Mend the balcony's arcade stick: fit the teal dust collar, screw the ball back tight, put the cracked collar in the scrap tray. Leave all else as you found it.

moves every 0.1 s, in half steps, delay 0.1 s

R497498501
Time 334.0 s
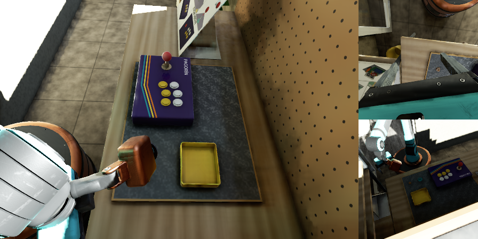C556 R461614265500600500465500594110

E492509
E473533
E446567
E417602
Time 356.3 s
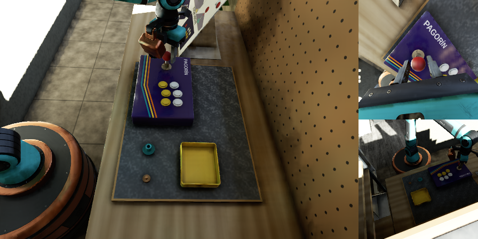C556 R498625399501600500585499448044

hold
R498498499500510500480
hold
hold
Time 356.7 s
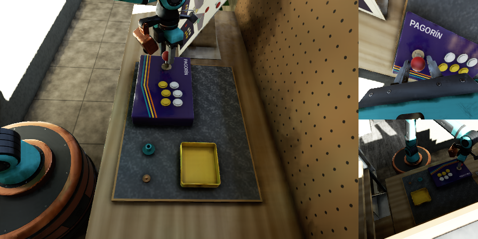C556 R498624399500600500558500418035

hold
R498498499500492500500
R498498499500454500500
R498498499500408500500
R498498499500370500500
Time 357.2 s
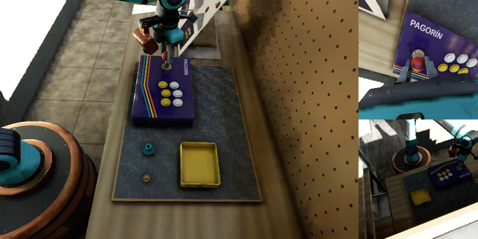C556 R498624399500600500561500421033

R499498499500350500500
R497498500500342500500
R497498499500338500500
R498498498500338500500
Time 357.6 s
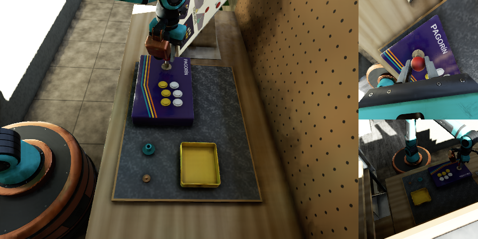C556 R498624399500600500595500469033

R498496498500338500500
R498496498500338500500
R498496499500338500500
R498496499500338500500
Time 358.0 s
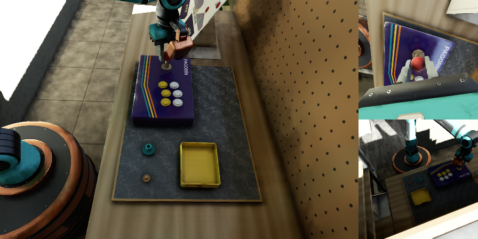C556 R498624399500600500581500558033

R499496499500338500500
R499496498500338500500
R497496499500338500500
R498496498500338500500
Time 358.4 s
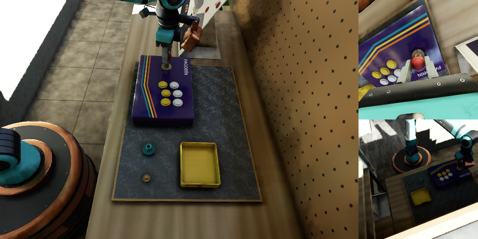C556 R498624399500600500512500599033

R498496500500336500500
R498496499500336500500
R498496499500336500500
R499496499500338500500
